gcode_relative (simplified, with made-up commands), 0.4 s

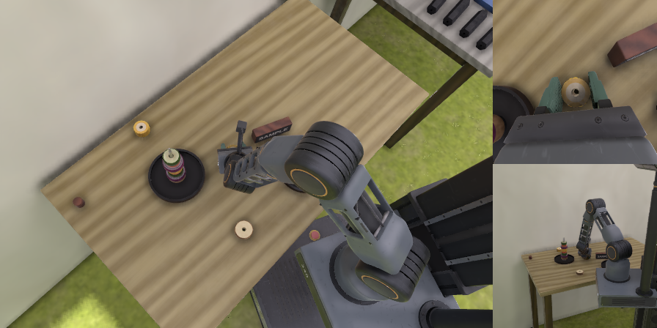R 232 -433 35, -17 -68 -71, -97 23 2, 44. Base. Camera 420 -54 1000, -20 -31 -93, -93 36 8

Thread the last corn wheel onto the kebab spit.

G91 G1 X30.0 Y13.6 Z68.4 A-0.1 B0.0 C4.4 S29.0
